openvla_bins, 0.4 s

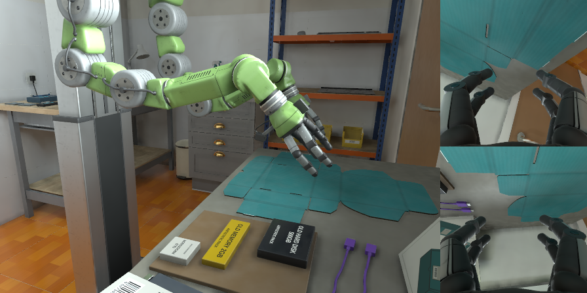R 230 24 720, 66 75 3, 32 -31 89, 90, tips 18 -54 147, 18 52 147, -18 52 147, -18 -52 147. L 319 -38 1075, 49 87 0, 0 0 100, 72, tips 18 45 146, 18 -43 147, -18 -43 147, -18 44 147. Base. Camera 1189, 1 -96 -27

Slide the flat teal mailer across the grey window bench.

129 146 126 133 125 138 184 128 125 127 128 134 127 128 135 127 128 121 127 151 135 107 147 183 121 142 128 131 129 128 122 129 128 122 129 128 134 128 128 128 128
